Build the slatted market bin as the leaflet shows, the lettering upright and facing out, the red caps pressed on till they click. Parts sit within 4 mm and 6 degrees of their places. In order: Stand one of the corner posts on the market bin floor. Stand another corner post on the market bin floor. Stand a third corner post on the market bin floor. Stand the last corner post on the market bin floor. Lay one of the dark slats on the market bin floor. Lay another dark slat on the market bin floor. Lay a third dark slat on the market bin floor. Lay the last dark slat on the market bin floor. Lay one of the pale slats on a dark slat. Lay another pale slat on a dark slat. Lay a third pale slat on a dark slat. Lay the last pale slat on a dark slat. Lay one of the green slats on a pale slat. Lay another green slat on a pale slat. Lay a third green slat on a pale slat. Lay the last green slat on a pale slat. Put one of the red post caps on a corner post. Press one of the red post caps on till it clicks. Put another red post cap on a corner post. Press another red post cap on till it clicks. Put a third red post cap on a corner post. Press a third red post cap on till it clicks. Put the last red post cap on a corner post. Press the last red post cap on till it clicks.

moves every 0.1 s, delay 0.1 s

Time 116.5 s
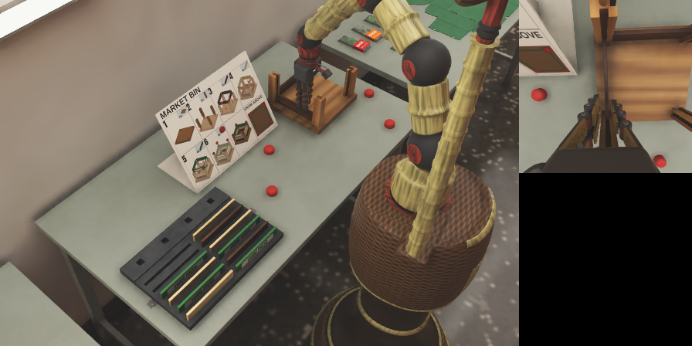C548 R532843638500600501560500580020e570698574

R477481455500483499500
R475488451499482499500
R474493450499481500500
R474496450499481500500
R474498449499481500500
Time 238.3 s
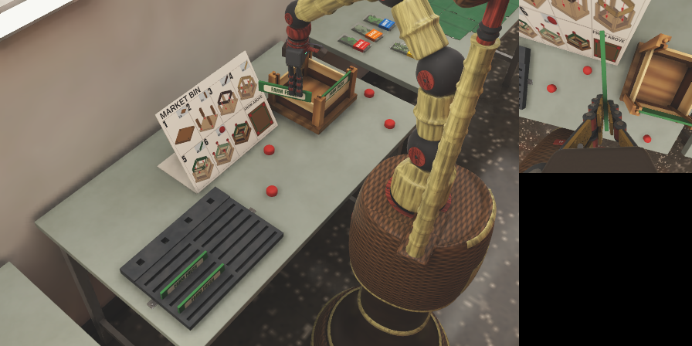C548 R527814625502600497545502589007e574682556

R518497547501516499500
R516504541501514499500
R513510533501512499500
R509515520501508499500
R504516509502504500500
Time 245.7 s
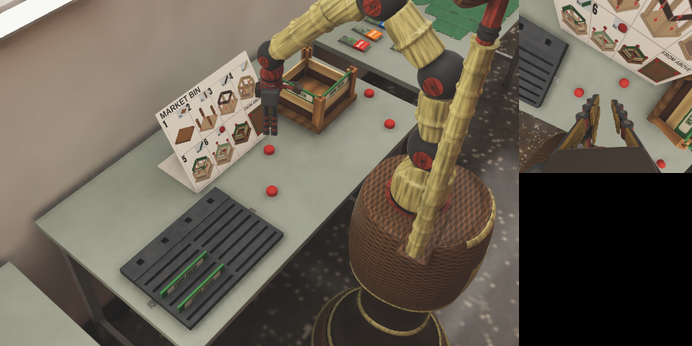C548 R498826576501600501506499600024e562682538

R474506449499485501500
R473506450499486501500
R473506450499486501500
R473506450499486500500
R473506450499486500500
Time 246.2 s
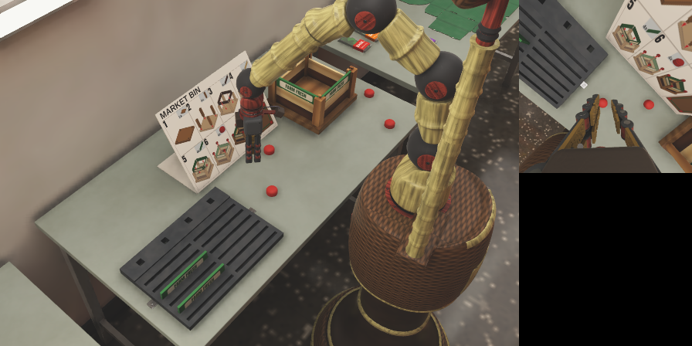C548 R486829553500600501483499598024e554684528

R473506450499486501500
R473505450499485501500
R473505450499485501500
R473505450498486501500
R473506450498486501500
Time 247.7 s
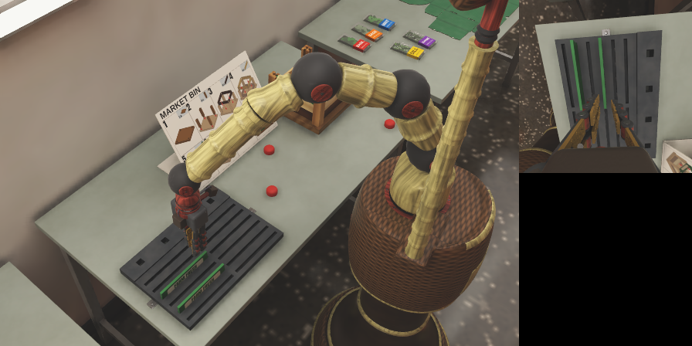C548 R448847483501600500424500565024e525708497

R499513499
R501509500
hold
hold
hold
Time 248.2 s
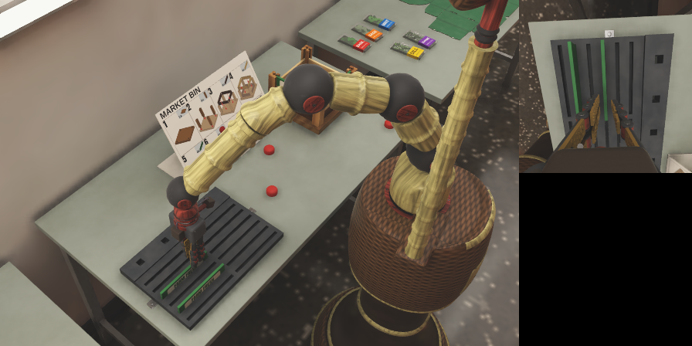C548 R447853482500600500424500564024e523711496

hold
hold
hold
R502498501
R503498503
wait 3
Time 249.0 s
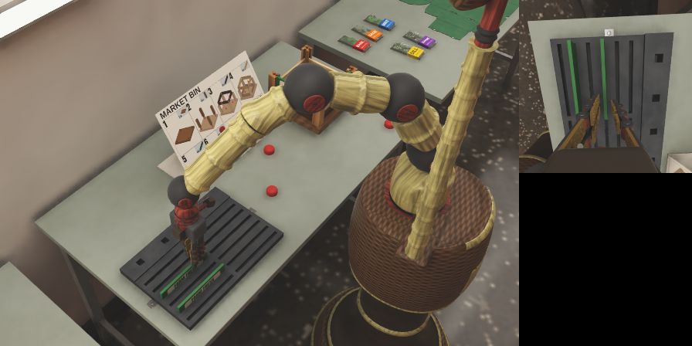C548 R447853483500600500424500564024e523710496

R501505500
R502512500
R502517500500500499500
R501517500
R501514500
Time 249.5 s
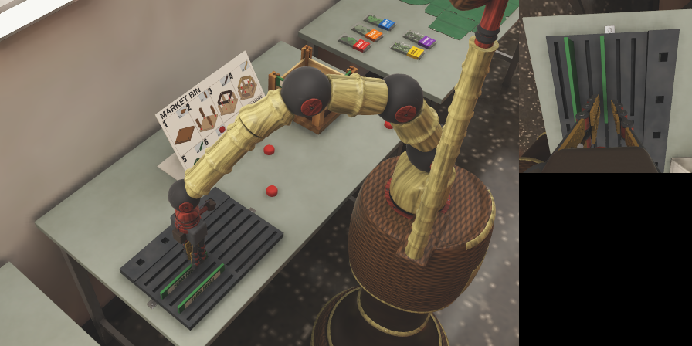C548 R447859482501600501424500564024e520715496

R502510501500500501476
R502504501
hold
hold
hold
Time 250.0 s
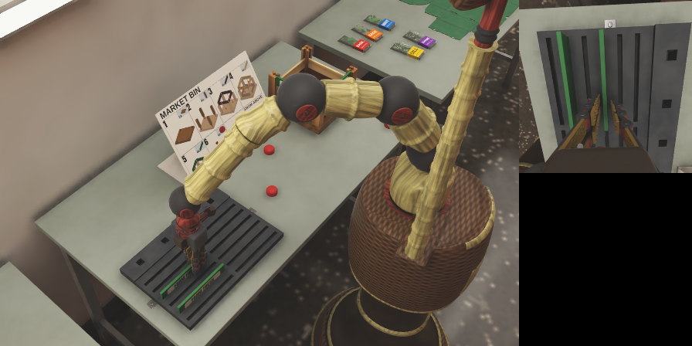C548 R447862483500600501424500564012e519716496

hold
hold
hold
hold
hold
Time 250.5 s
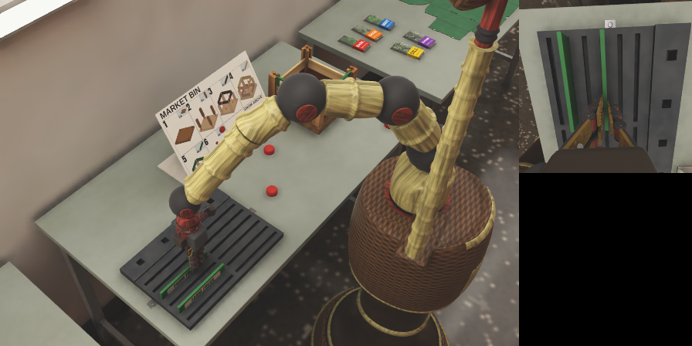C548 R447862483500600501423500564007e519716496

R501496500
R501487500
R502477500
R502470500
R502467501
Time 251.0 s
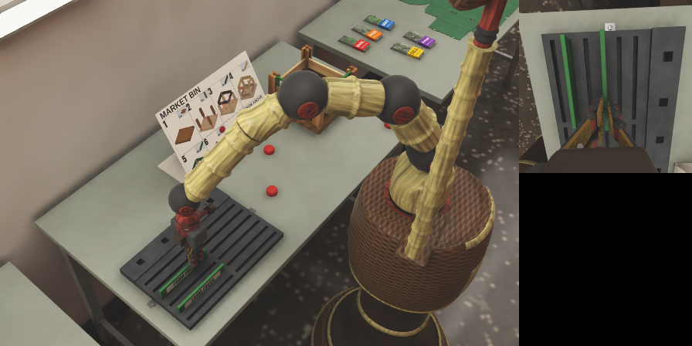C548 R447855482500600500424500564007e522712496

R501462501
R502458504500501499500
R507457515499507499500
R512459528499513500500
R516465541500519500500
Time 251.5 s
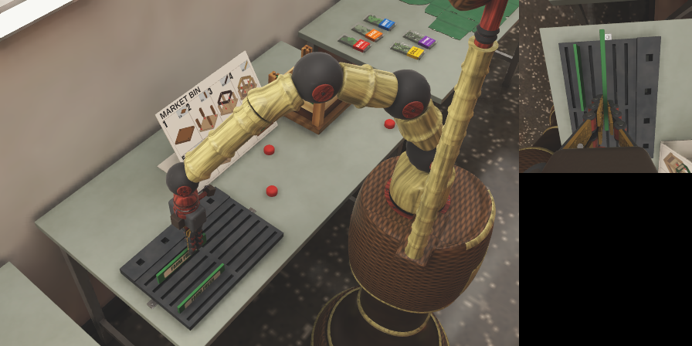C548 R449836488500600500430500571007e531699501

R519471547500521500500
R519477550500523499500
R519481551500524499500
R520483552500524499500
R520484552501524500500
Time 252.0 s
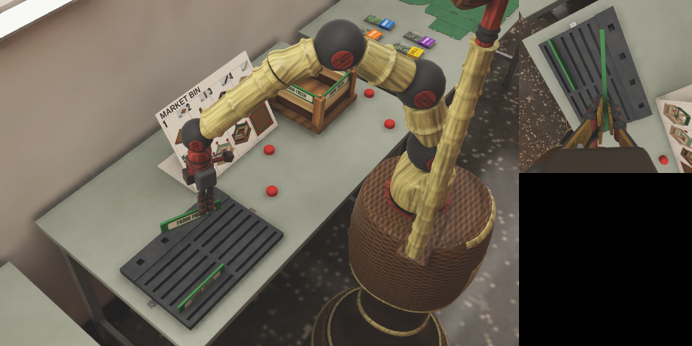C548 R458825513500600499463501593007e541690513

R520484553501524500500
R521485553500525500500
R521485553500525500500
R520485553500524499500
R520485553501524499500
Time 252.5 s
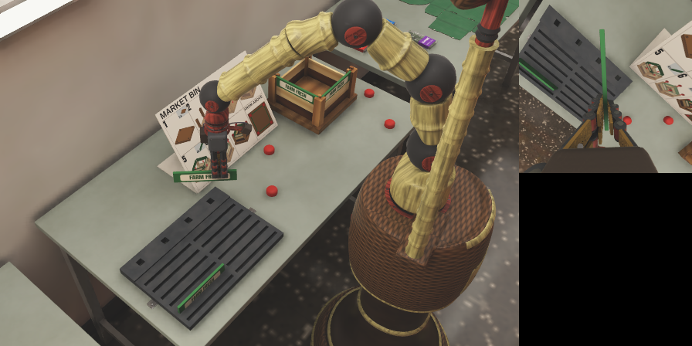C548 R467818537499600498502502600007e551684524

R520485553501524499500
R520485553500525500500
R520484553500525500500
R521485553500524500500
R520485553501524499500
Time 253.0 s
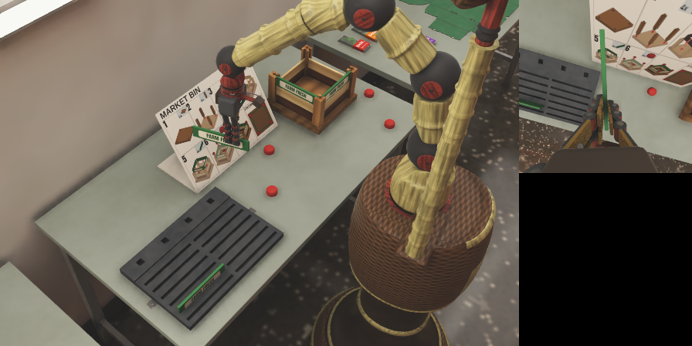C548 R478810567499600498548503588007e558681533

R520485553500524499500
R520485553500524499500
R521485553500524500500
R521485552501525500500
R521484552500525499500
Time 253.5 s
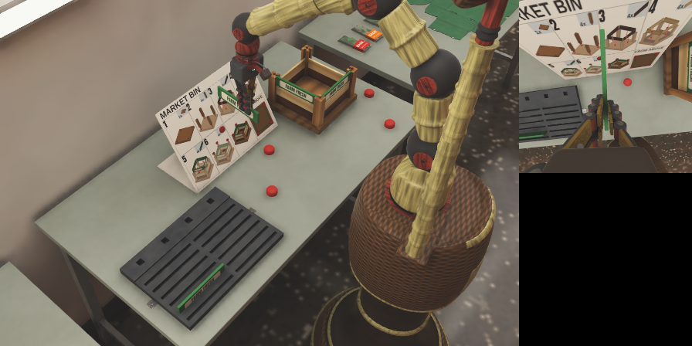C548 R487803594498600497580503560007e563681543

R520484552500524499500
R520485553500524499500
R520486552501524500500
R520485552500524500500
R520484552500524499500
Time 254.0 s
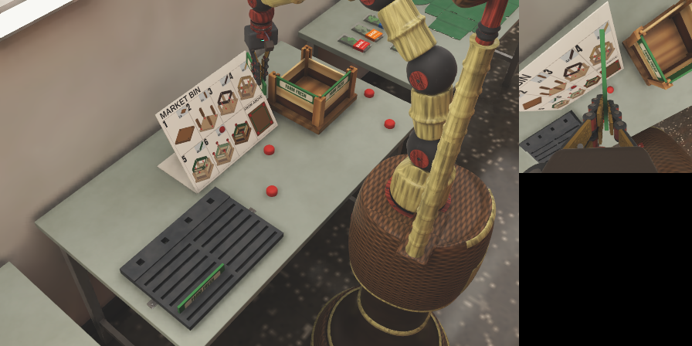C548 R497796621498600497598503520007e565683554

R521485552500524499500
R520485552501524499500
R520485551500524500500
R520484550500524500500
R520487551500525499500
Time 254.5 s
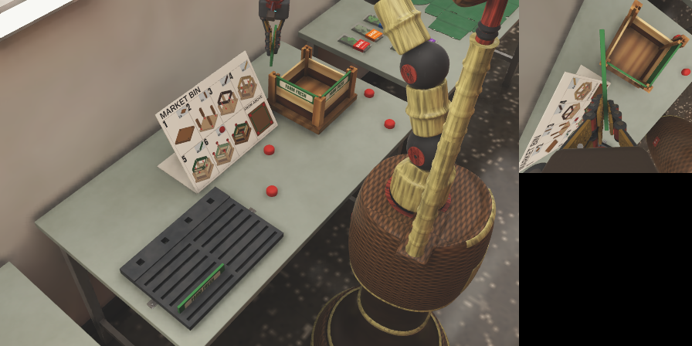C548 R507789648498600496597501477007e567688568

R520489550500525499500
R518494547500523499500
R517499542501520499500
R514509534501516499500
R511517525501513500500
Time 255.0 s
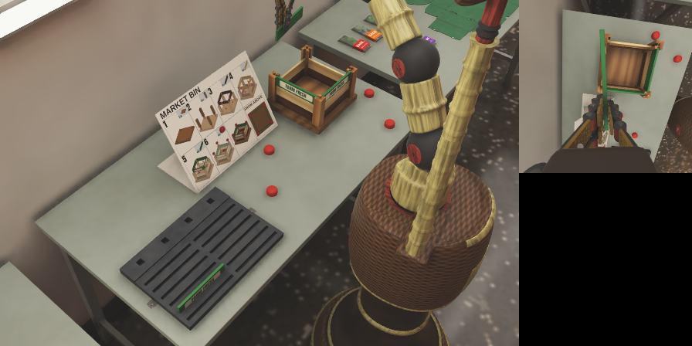C548 R516788673498600496582499442007e567699584

R506528513
R502534504501503500500
R500538498
R499538497
R500538498
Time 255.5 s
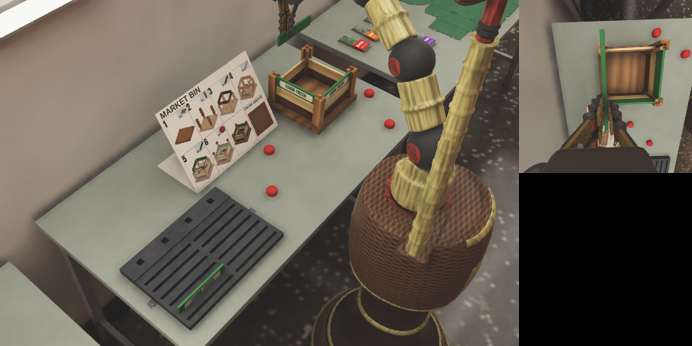C548 R517806676498600496577499437007e566706589

R500536499
R501529499
R501522498
R501513498
R501508497
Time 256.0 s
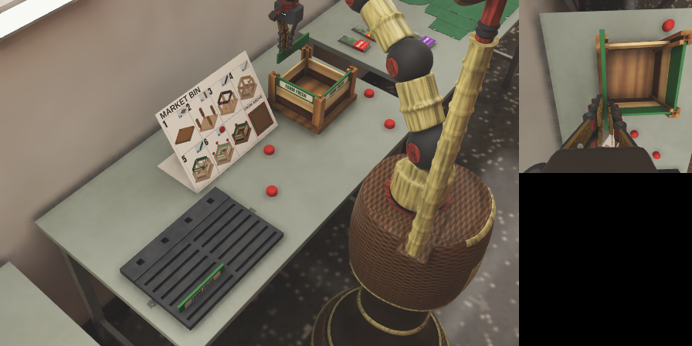C548 R517820676498600496577499437007e564711592

hold
hold
R500498499
hold
hold
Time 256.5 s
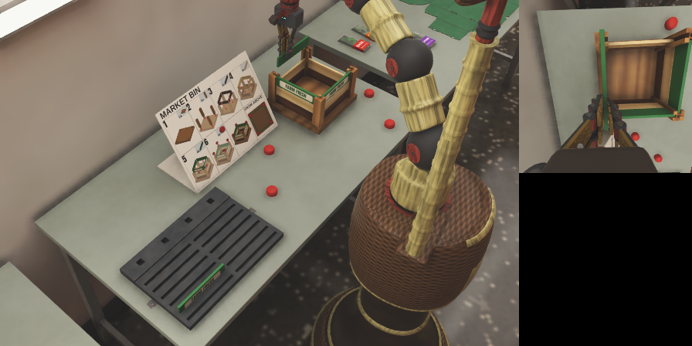C548 R517822676498600497577500437007e564712592

hold
hold
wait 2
R498499496
R496500495
R496502495
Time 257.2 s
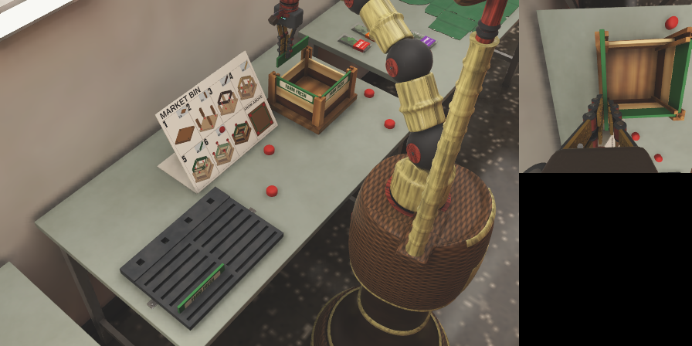C548 R516823676498600497578499437007e564712592

R499503497
R501505498
R501505499
R501504499
R500503499
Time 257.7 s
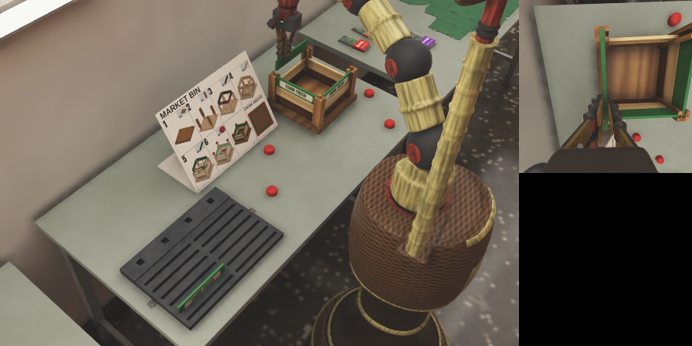C548 R516826675498600496577499437007e563713592

R501502499
R501502499
R502503499
R501504499
R501504498
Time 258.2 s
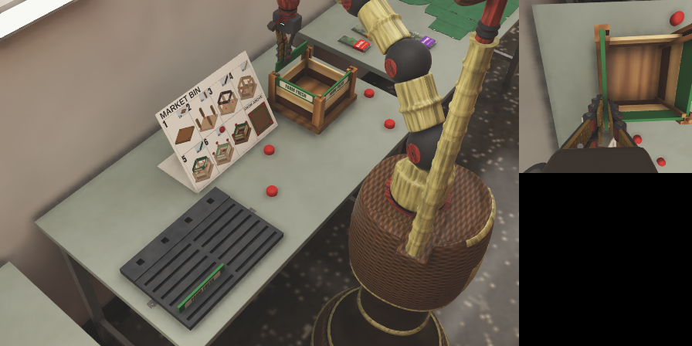C548 R516828676498600497577499437007e563715593

R500503498
hold
hold
R501498499
hold
hold
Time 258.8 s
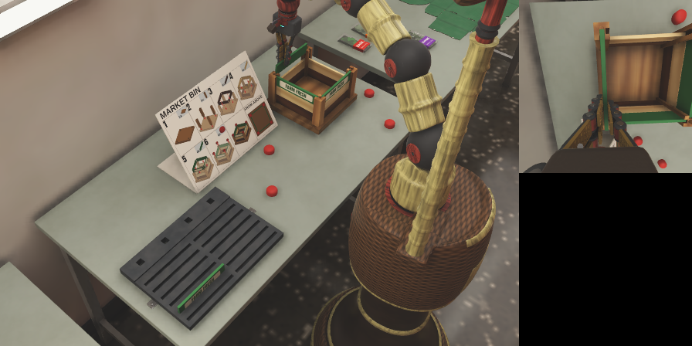C548 R516830676498600497577499437007e563715593

hold
R500498497
R500498496
hold
R500497498
hold
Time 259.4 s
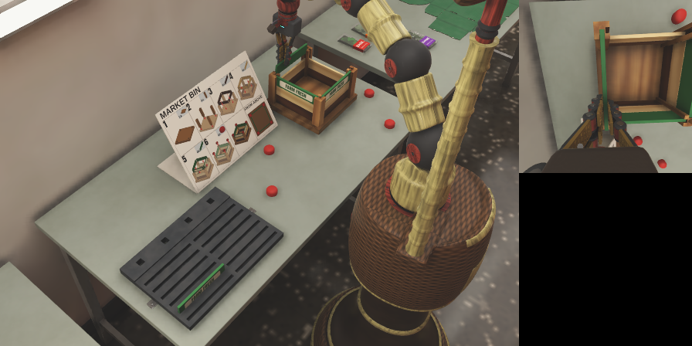C548 R516830675498600497578500437007e563715593

hold
R500506498501500499500
R500513497503500498500
R500517497
R500513497502500499500
